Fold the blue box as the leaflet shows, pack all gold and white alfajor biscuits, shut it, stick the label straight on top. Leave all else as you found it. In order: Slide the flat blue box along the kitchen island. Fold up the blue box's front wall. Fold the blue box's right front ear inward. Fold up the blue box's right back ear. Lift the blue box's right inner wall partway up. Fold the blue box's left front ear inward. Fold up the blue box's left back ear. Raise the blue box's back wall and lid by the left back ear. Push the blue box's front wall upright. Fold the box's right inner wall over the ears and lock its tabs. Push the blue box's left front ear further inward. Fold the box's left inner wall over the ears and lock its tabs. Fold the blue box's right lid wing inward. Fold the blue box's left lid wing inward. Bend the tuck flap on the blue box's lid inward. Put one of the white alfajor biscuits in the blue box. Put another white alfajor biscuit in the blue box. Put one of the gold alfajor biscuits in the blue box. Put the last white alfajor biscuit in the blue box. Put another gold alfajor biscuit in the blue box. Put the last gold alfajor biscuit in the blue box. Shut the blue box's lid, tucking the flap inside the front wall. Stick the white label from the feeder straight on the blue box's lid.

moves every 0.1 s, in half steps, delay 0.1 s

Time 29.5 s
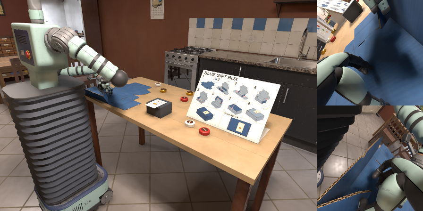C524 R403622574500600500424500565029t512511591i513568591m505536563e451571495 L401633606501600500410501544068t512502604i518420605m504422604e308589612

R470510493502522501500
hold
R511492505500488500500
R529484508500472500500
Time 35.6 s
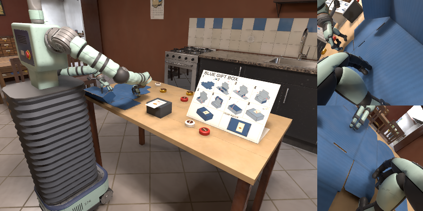C524 R460633590492599510442487580028t513511590i513568591m505536563e450570506 L401633607501600500410501544070t512504604i518420605m503423604e308589612

R484506512
R480500515
R482500516
R484500512t501501500
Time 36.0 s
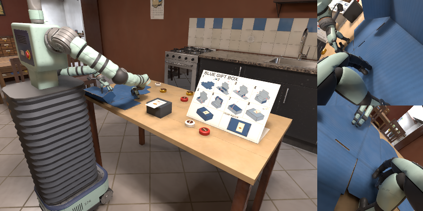C524 R458636591493599510442488580030t512510591i513568591m505536563e449571508 L401633607501600500410501544070t512504604i518420605m503423604e308589612

hold
R490498509t503503499
R490494509t504504499
R490490509t504505499
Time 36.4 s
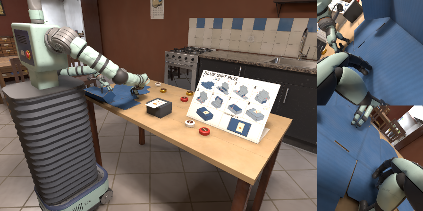C524 R457636592493599510441488580031t511508591i513568591m505536563e449571508 L401633606502600500410502544070t512505604i517421605m503424604e308589612

R490486507e507490499
R489480506t505506498
R488476508t505506498
R487476510t505506497
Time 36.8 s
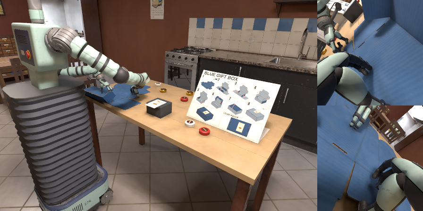C524 R457633592493599510441488580031t511509592i513568591m505536563e450569508 L401633607502600500410502544070t513505604i518421605m503424604e308589612

R484476512t505506497
R481476513t505506497
R481478513
R481482513
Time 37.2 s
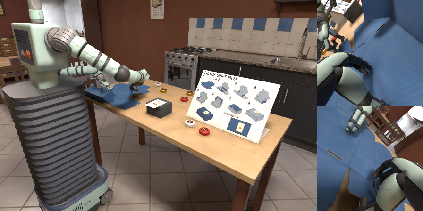C524 R456628593493599510441488580027t513512590i513568591m505536563e452567507 L401633607502600500410502544071t513506604i518421605m503424604e308589612

R484486511t504502499
R505496493t504501499
R526508476
R525506478t502499500
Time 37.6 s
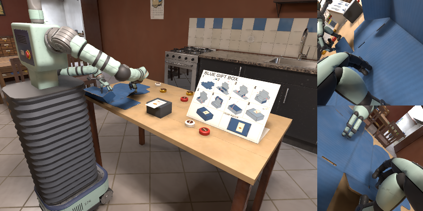C524 R455625594493599510441488580025t515515589i513568591m505536563e453566506 L401633607502600500410502544071t513505604i518421605m503424604e308589612

R508500491500500500500t498497501
Rt497496501
Rt497497501
R500498500
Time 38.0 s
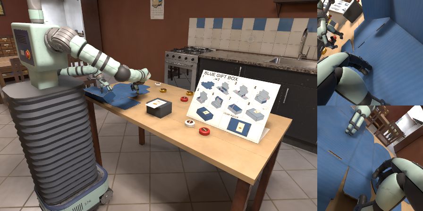C524 R458626591493599510441488580027t515513590i513568591m505536563e453566505 L400633607502600500410502544071t513505604i518420605m503423604e308589612

Rt499499500
R501498498
R503498499
hold
